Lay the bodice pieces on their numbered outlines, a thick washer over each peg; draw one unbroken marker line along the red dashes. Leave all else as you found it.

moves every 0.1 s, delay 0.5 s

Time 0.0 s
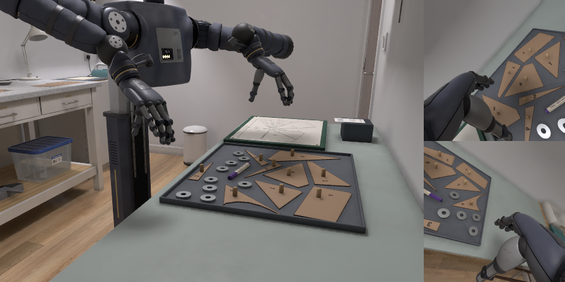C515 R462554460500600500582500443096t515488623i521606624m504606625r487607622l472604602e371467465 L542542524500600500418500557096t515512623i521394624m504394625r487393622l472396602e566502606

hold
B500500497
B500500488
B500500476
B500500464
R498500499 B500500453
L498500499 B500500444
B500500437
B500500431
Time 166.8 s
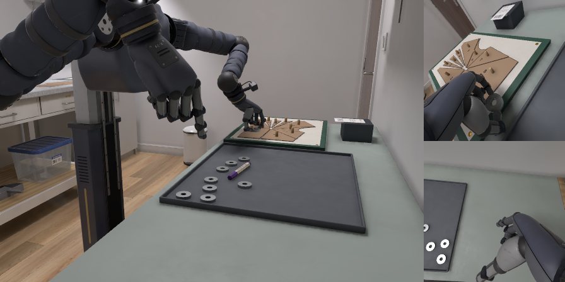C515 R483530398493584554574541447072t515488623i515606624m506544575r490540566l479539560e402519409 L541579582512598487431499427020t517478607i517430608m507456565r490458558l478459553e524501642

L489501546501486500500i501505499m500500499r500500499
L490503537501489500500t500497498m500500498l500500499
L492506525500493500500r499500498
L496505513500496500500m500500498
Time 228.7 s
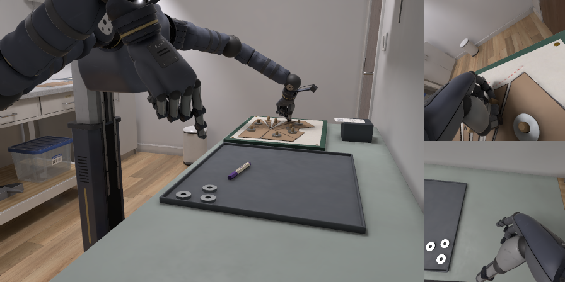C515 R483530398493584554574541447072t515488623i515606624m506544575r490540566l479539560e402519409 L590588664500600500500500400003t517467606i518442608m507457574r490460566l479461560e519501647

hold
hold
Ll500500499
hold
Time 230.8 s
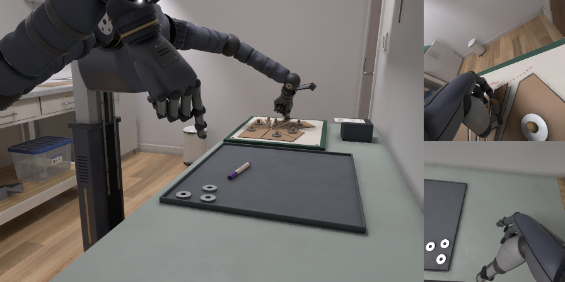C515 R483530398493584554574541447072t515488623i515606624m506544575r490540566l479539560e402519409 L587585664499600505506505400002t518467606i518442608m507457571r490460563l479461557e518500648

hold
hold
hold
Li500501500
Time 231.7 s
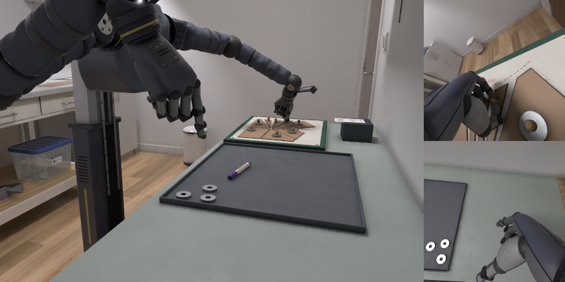C515 R483530398493584554574541447072t515488623i515606624m506544575r490540566l479539560e402519409 L587588664494600502504502400002t518467606i518442608m507457571r490460563l479461557e520502646

Lt500503500i499494500m500500501r500500501l500500501
Lm500500502r500500502l500500502
hold
hold
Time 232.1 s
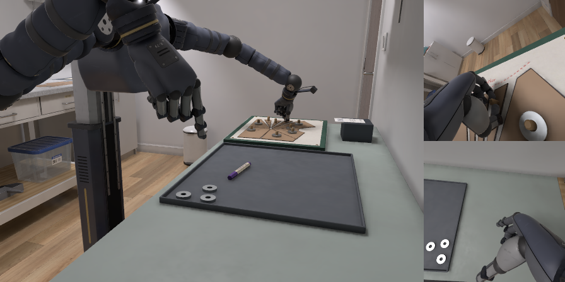C515 R483530398493584554574541447072t515488623i515606624m506544575r490540566l479539560e402519409 L587588664494600502504502400004t518468606i518441608m507457571r490460563l479461557e520502646

L500501500m500500501r500500501
hold
Ll500500501
hold
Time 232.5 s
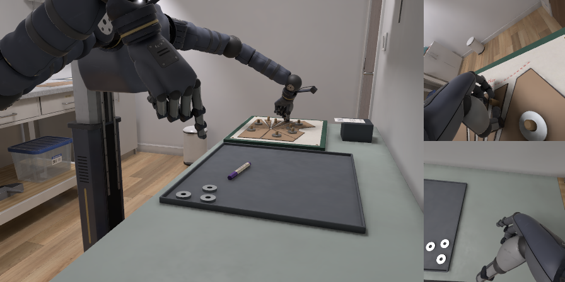C515 R483530398493584554574541447072t515488623i515606624m506544575r490540566l479539560e402519409 L587588664494600502504502400011t518472607i517435608m507457573r490460565l479461559e520502646

hold
L499494500500500499500
L499487500500500498500
L499483500500500497500
L499483500500500495500
L499489500500500494500
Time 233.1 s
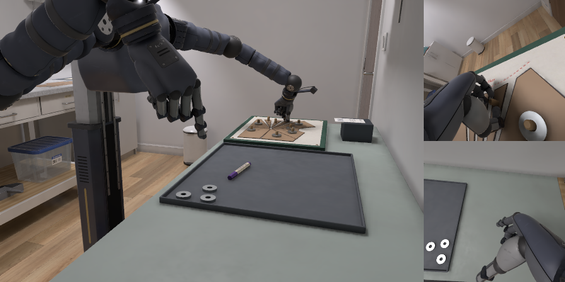C515 R483530398493584554574541447072t515488623i515606624m506544575r490540566l479539560e402519409 L587588664494600502504502400011t518472607i517435608m507457574r490460566l478461560e520502646

L499496500499500494500
L499500500499500494500
L499500500500500494500
L499500500500500494500
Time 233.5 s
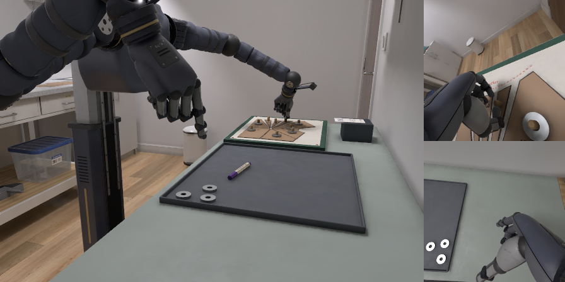C515 R483530398493584554574541447072t515488623i515606624m506544575r490540566l479539560e402519409 L587582664498600502504502400011t518472607i517435608m507457574r490460566l478461560e516499650

L499500500499500494500t499504500i499496500
L499500498499501494500t498512501i498488500
L499500494500502495500t498510502i498488500
L499500484500505498500t499508501i499492500e500496501
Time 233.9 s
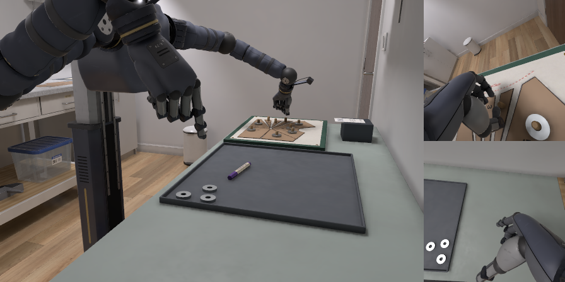C515 R483530398493584554574541447072t515488623i515606624m506544575r490540566l479539560e402519409 L587580664507600502505501400011t518472607i517435608m507457574r490460566l478461560e513498653

L500500472500508499500
L500500461500512499500
L498501453500515500500
L497500450500515500500
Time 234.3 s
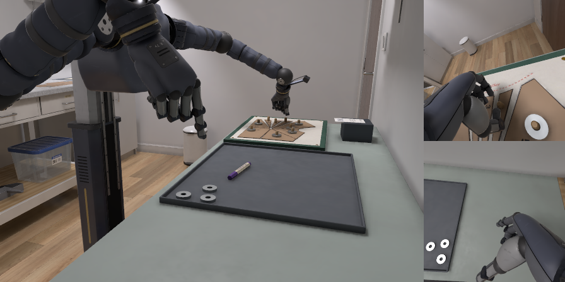C515 R483530398493584554574541447072t515488623i515606624m506544575r490540566l479539560e402519409 L587580663516599501504500400023t516480607i516427608m507457574r490460566l478461560e510497656

L496500450500515500500
L495500451499516501500
L494500451499516501500
L493500451500516500500e511500491
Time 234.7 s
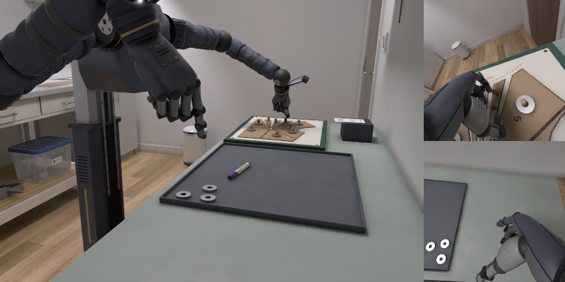C515 R483530398493584554574541447072t515488623i515606624m506544575r490540566l479539560e402519409 L586580649518598498489500401030t516485608i516422608m507457574r490460566l478461560e510496655

L493500452500516500500e512499490
L492500452500516500500
L490500452500515500500
L489500452499515500500
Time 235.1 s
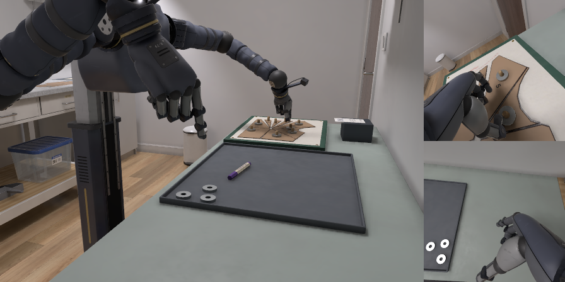C515 R483530398493584554574541447072t515488623i515606624m506544575r490540566l479539560e402519409 L584580627516599494466500406030t516485608i516422608m507457574r490460566l478461560e513498653

L488500453499516500500
L487500453500516500500e515501484
L486500453500515500500
L486500453500515500500
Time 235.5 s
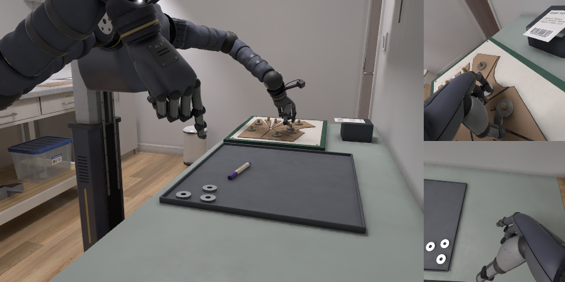C515 R483530398493584554574541447072t515488623i515606624m506544575r490540566l479539560e402519409 L580580606514599491444500417030t516485608i516422608m507457574r490460566l478461560e519498648

L484500454499516500500
L483500455499516500500
L482500455500516500500e515503477
L481500455500516500500e516501473
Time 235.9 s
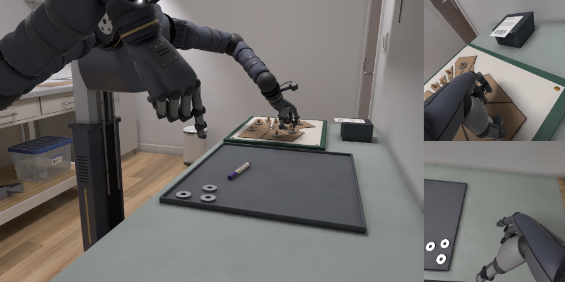C515 R483530398493584554574541446072t515488623i515606624m506544575r490540566l479539560e402519409 L574580585512599488426500432030t516485608i516422608m507457574r490460566l478461560e525500641

L481499454500515500500
L479500455500515501500
L478500456499516501500
L477500456499516500500e511505471
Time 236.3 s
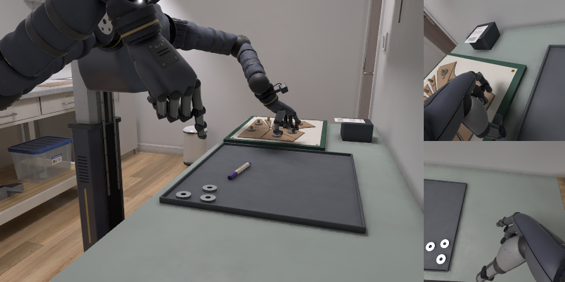C515 R483530398493584554574541447072t515488623i515606624m506544575r490540566l479539560e402519409 L567580564509598485412500452030t516485608i516422608m507457574r490460566l478461560e531502632

L476500456500516500500e511504467
L475500456500516500500e509505466
L474500457500515500500e508504466
L473500458500515500500e506505465
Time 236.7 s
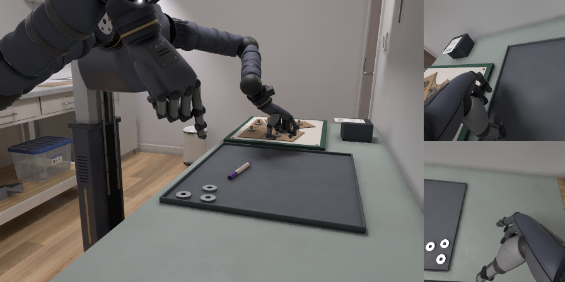C515 R483530398493584554574541447072t515488623i515606624m506544575r490540566l479539560e402518409 L558580544504599484404500474030t516485608i516422608m507457574r490460566l478461560e537505620

L472499458499515500500e504504465
L471499458499516500500e502504463
L470500458500516500500e501504463
L469500458500516500500e499504463
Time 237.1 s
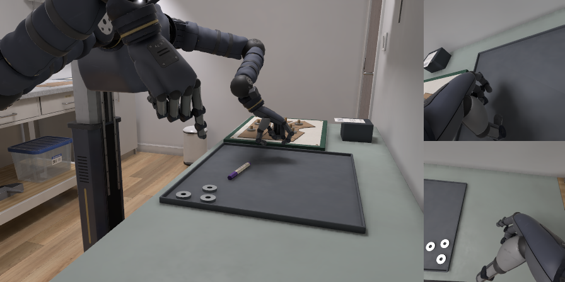C515 R483530398493584554574541447072t515488623i515606624m506544575r490540566l479539560e402519409 L547580525500599483400500498030t516485608i516422608m507457574r490460566l478461560e541507605

L468500458500515500500e497504462
L467500459499515500500e495503462
L466499459499516501500e493503463
L465499459500516500500e491502462
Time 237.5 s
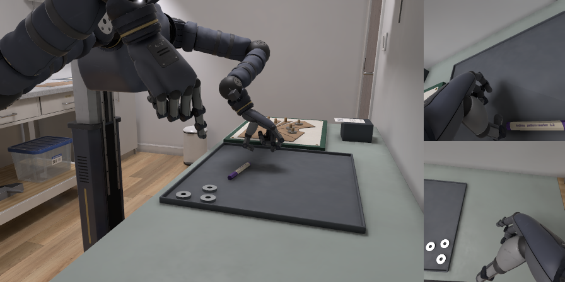C515 R483530398493584554574541446072t515488623i515606624m506544575r490540566l479539560e402519409 L534580507497599483402500521030t516485608i516422608m507457574r490460566l478461560e542509588

L464499460500515500500e489502462
L465500462499515500500e487502464
L468501466499514500500
L475507475500510500500e487514480
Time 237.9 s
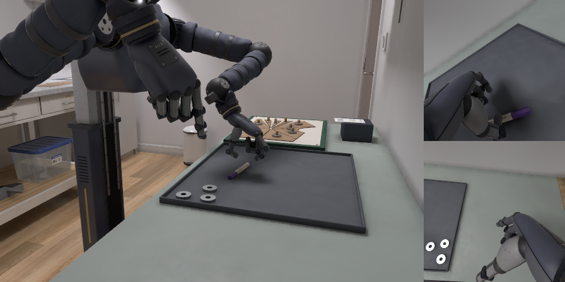C515 R483530398493584554574541446072t515488623i515606624m506544575r490540566l479539560e402519409 L519580488493599484410500543030t516485608i516422608m507457574r490460566l478461560e540510571

L483513484500506500500e488522490
L492514492499503500500e491522499
L498512498e495518504
L500507501e498510504
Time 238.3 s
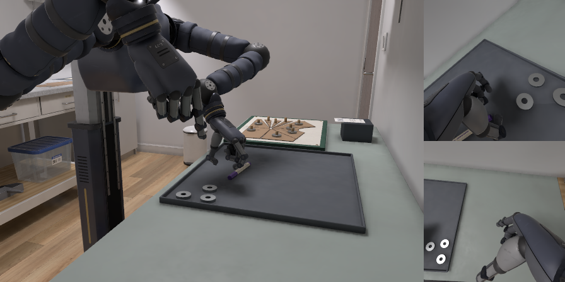C515 R483530398493584554574541447072t515488623i515606624m506544575r490540566l479539560e402519409 L503580471489599487423500563030t516485608i516422608m507457574r490460566l478461560e534511556

hold
hold
hold
L500507500e497511504
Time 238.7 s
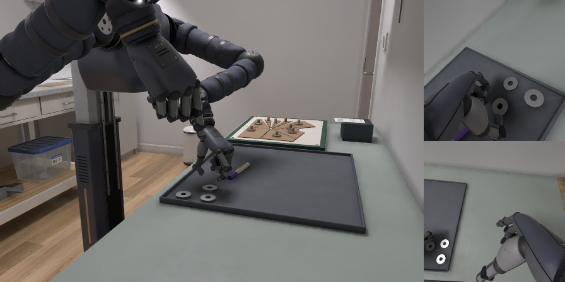C515 R483530398493584554574541447072t515488623i515606624m506544575r490540566l479539560e402519409 L497585465488599488428500570030t516485608i516422608m507457574r490460566l478461560e530520553

L500513500e493521507
L501515500e491525508
L501513500e491522508
L500508500500500500500e494514505
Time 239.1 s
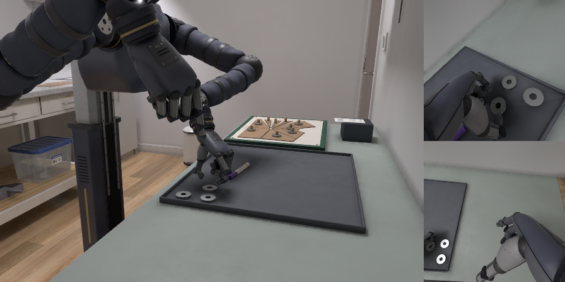C515 R483530398493584554574541447072t515488623i515606624m506544575r490540566l479539560e402519409 L497587465488598487428500570030t516485608i516422608m507457574r490460566l478461560e530521554

hold
L500502501
Lt501498499i501504499
Lt501496499
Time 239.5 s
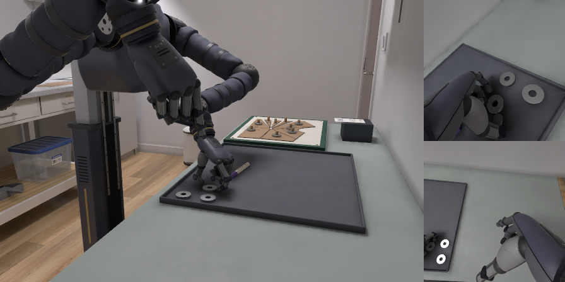C515 R483530398493584554574541447072t515488623i515606624m506544575r490540566l479539560e402519409 L497592465488598487428500569030t516485608i516422608m507457574r490460566l478461560e526530557

Lt501495500i501504500
Lt500495500i500505500
Lt500496500i500505500
Li500505500
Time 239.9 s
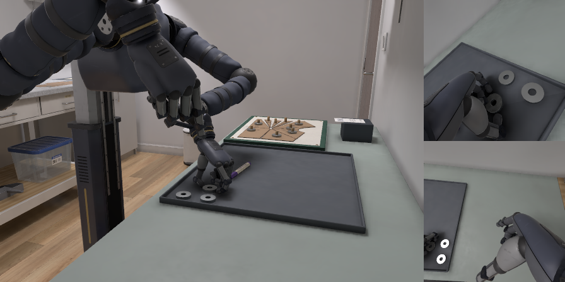C515 R483530398493584554574541447072t515488623i515606624m506544575r490540566l479539560e402519409 L497593465488598488428500570029t516484607i516423608m507457574r490460566l478461560e526531558

Lt500502500i500501500
Lt500499500i501502499m500500498r500500498l501500498
L500500500t500498499i501503498m500500497r500500497
L500495500t500495499i501504499m500500497r500500497l501500497
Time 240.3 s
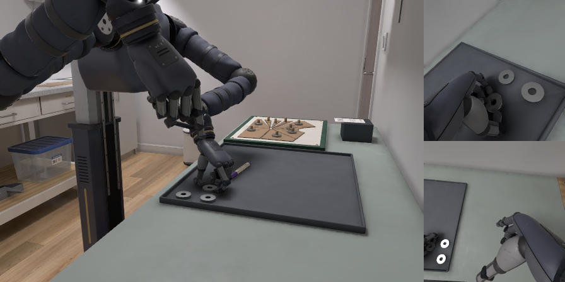C515 R483530398493584554574541447072t515488623i515606624m506544575r490540566l479539560e402519409 L497593465488598487428500570021t517479606i517428608m507457574r490460566l478461560e526531558

L500488500i500504499m500500497r500500497
L500477500m500500497r500500497l500500497
L501470501i500505499m500500497r500500497
L504473504500498500500m500500497r500500497l500499498e508486501
L509482509500496500500e509488506
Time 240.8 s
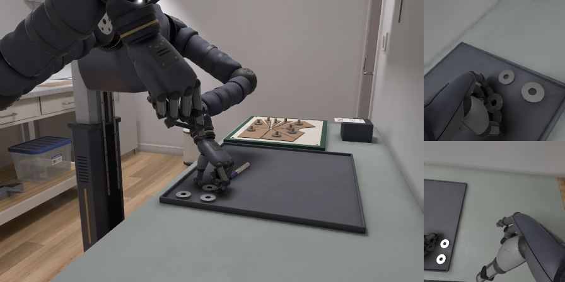C515 R483530398493584554574541447072t515488623i515606624m506544575r490540566l479539560e402519409 L497593465488598488428500569021t517479606i517430607m507457572r490460564l479461558e526531558

L519491519500493500500m500500497r500499498l500499498
L528497528500489500500
L533499535500486500500
L535500539500484501500m500499499r499499499l500499499e510498535
